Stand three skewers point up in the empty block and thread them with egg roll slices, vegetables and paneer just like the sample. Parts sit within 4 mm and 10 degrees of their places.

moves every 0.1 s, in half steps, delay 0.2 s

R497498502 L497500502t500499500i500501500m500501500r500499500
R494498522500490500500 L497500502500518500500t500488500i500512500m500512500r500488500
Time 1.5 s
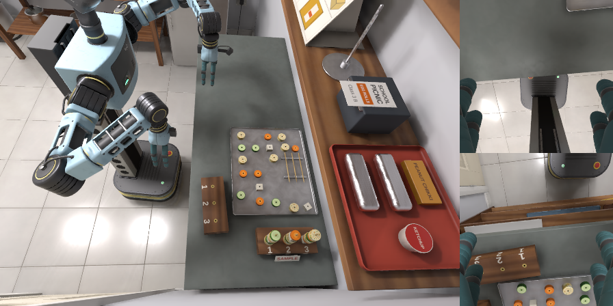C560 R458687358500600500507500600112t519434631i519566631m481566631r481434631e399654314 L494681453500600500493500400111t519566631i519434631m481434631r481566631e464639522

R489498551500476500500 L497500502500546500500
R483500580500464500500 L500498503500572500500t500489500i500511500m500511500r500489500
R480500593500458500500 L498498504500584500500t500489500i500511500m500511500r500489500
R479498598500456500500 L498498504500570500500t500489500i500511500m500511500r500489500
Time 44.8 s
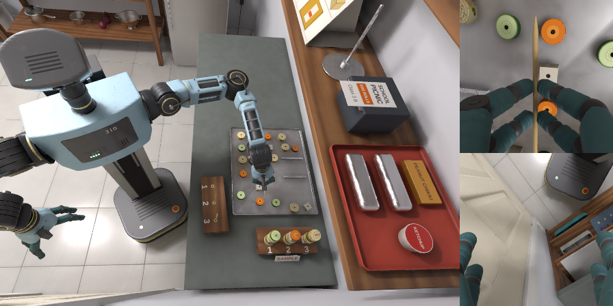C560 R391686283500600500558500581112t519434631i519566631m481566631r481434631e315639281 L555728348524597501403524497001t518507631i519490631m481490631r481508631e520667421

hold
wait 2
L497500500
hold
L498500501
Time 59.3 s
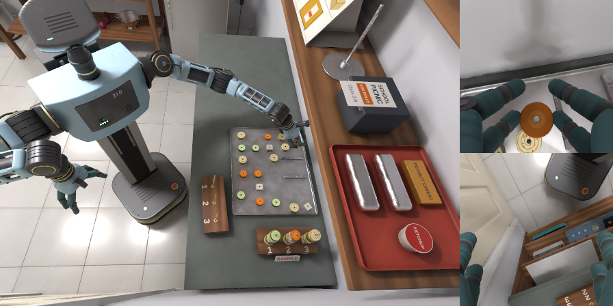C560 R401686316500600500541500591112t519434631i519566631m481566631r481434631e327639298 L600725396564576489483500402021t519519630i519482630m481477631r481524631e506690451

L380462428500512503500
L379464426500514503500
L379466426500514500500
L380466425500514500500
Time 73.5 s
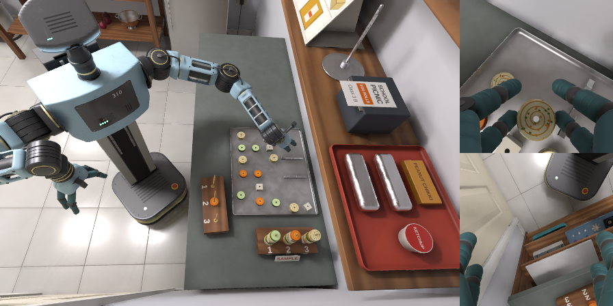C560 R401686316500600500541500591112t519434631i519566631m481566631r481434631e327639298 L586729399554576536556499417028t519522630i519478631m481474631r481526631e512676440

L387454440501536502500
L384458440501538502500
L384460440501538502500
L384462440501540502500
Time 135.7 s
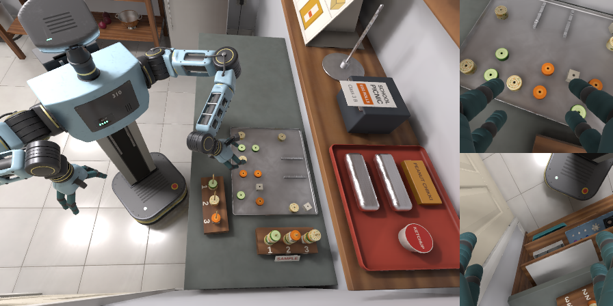C560 R401686316500600500541500591112t519434631i519566631m481566631r481434631e327639298 L525705365559577524538499408062t519539632i519461631m481461631r481539631e511644424

L534586595500458500500
L532592589500460500500
L531596587500464500500
L531594584500466500500
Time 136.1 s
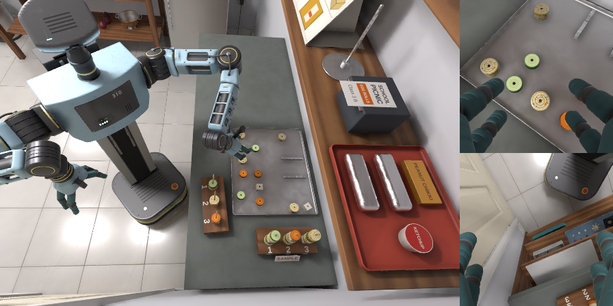C560 R401686316500600500541500591112t519434631i519566631m481566631r481434631e327639298 L531717382551577538560500420062t519539632i519461631m481461631r481539631e513651433

L526588578500470500500
L522576566500476500500
L514550545
L507524522500494500500
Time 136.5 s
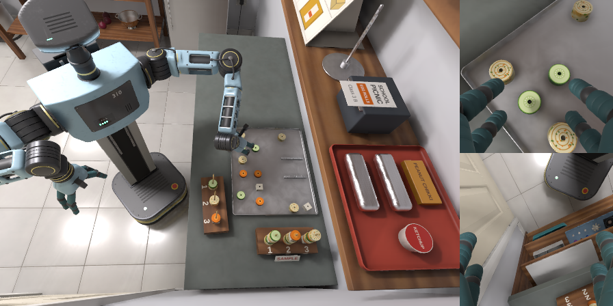C560 R401686316500600500541500591112t519434631i519566631m481566631r481434631e327639298 L537733397542577548576500434062t519539632i519461631m481461631r481539631e514658439

hold
hold
hold
hold
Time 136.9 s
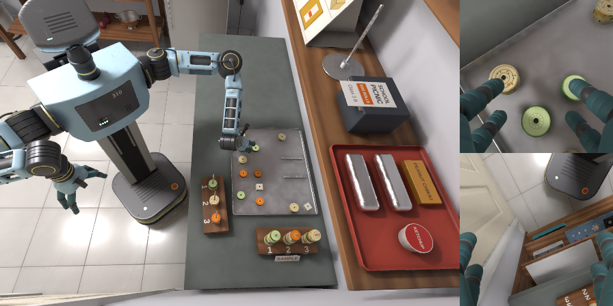C560 R401686316500600500541500591112t519434631i519566631m481566631r481434631e327639298 L539740402539577551580500439062t519539632i519461631m481461631r481539631e514661441

hold
L497498500
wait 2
L496526498t500489500i500512500m500512500r500488500
L496550498
L496550498t500488500i500512500m500512500r500488500
Lt500489500i500512500m500512500r500488500
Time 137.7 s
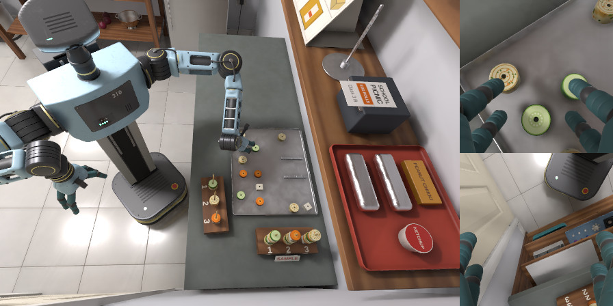C560 R401686316500600500541500591112t519434631i519566631m481566631r481434631e327639298 L538741402539577551579500439058t519537632i519463632m481462631r481537631e514661440

Lt500496499i500506499m500506499r500494499
Lt500495500i500505500m500505500r500495500
Lt500497499i500504499m500505499r500495499
Lt500496499i500504498m500506498r500494498
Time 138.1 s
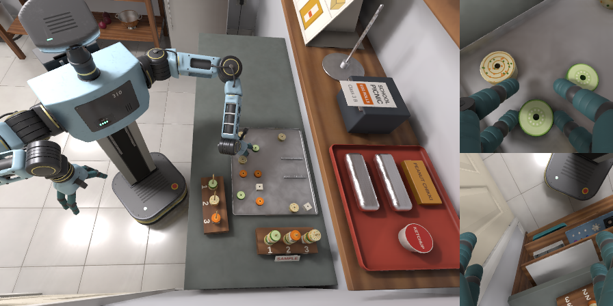C560 R401686316500600500541500591112t519434631i519566631m481566631r481434631e327639298 L538747401539576551580500439030t519523632i519477632m481475632r481525632e514664438

Li500503499r500494498
L498484501i500502499
L498456501
L498420501500506500500
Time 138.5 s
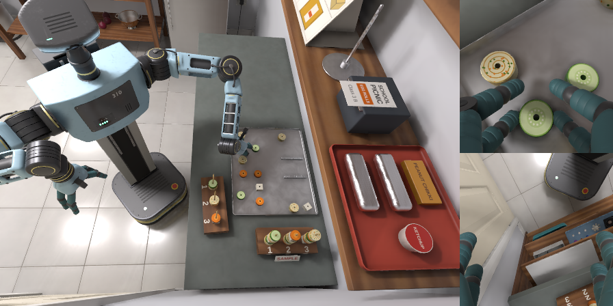C560 R401686316500600500541500591112t519434631i519566631m481566631r481434631e327639298 L538747401539577551579500439022t519520630i519481630m481476631r481524631e514664438

L500392503500516500500
L498374501500524500500
L496366498502530499500
L491368484502534499500
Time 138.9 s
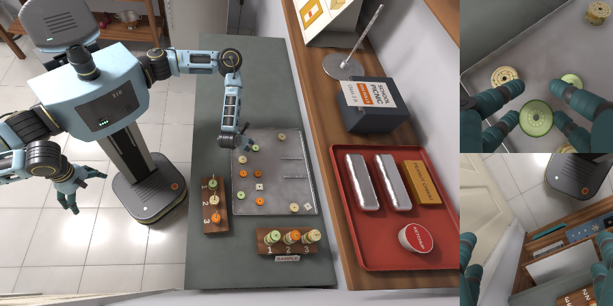C560 R401686316500600500541500591112t519434631i519566631m481566631r481434631e327639298 L538734401542577549576500435022t519519630i519481630m481476631r481524631e513660442

L478376464502536499500e493458510
L464398439502538499500e497456477
L449422416502538499500
L438448399503540500500
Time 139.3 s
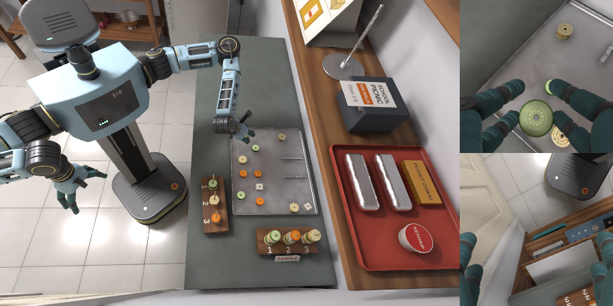C560 R401686316500600500541500591112t519434631i519566631m481566631r481434631e327639298 L536712397551577539562499421022t519519630i519481630m481476631r481524631e512653450

L432468391501540502500
L431480386500540500500
L431488386500540500500
L430494385500540500500
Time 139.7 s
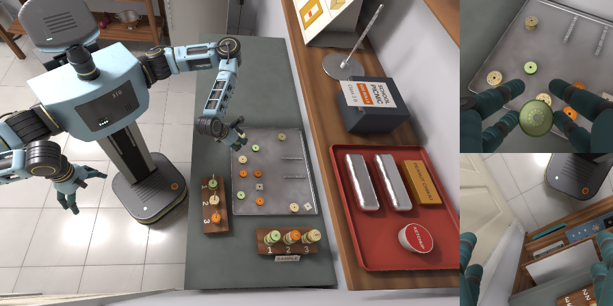C560 R401686315500600500541500591112t519434631i519566631m481566631r481434631e327639298 L527704380558576527542500409022t519519630i519481630m481476631r481524631e512647440

L429498386498540501500e481486402
L429500386498540501500e476488405
L429500386498540501500e470490407
L430500385498538501500
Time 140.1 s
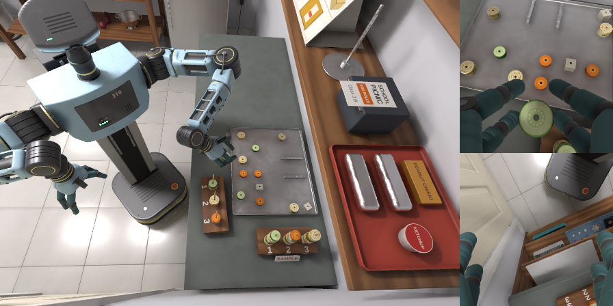C560 R401686316500600500541500591112t519434631i519566631m481566631r481434631e327639298 L516702360563576514520501402022t519519630i519481630m481476631r481524631e510644423

L430500385498536501500
L434500392498532501500
L439500403498528501500
L454500427497520500500
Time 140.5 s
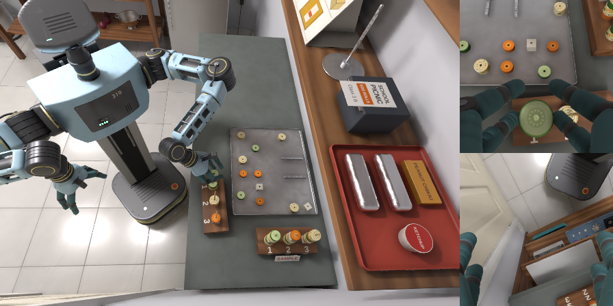C560 R401686315500600500541500591112t519434631i519566631m481566631r481434631e327639298 L504702340565576500499501400022t519519630i519481630m481476631r481524631e505643407

L473500458
L490500483
L499500498498502501500
hold
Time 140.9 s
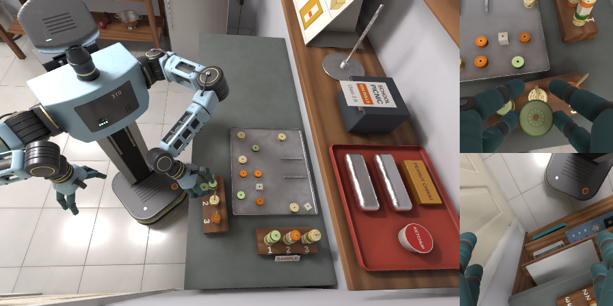C560 R401687315500600500541500591112t519434631i519566631m481566631r481434631e327639298 L497702328564576493489501401022t519519630i519481630m481476631r481524631e499644397

hold
hold
L533498500
L561498501
L570500502
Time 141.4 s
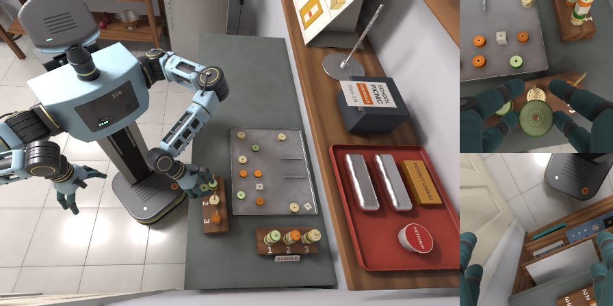C560 R401686315500600500541500591112t519434631i519566631m481566631r481434631e327639298 L497703328564577492488500401022t519519630i519481630m481476631r481524631e499644397

L552502503
L527506502
L510512503
L500524503
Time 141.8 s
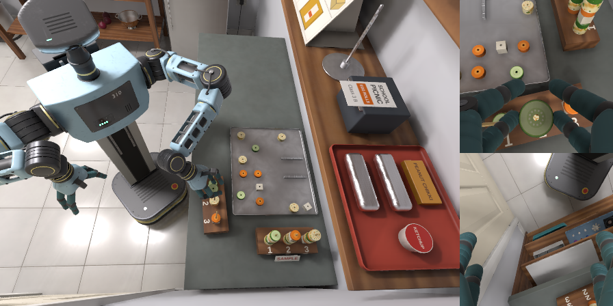C560 R401686315500600500541500591112t519434631i519566631m481566631r481434631e327639298 L506703327564577493488500401022t519519630i519481630m481476631r481524631e501644400

L497538502
L497562500
L498586497
L498604497
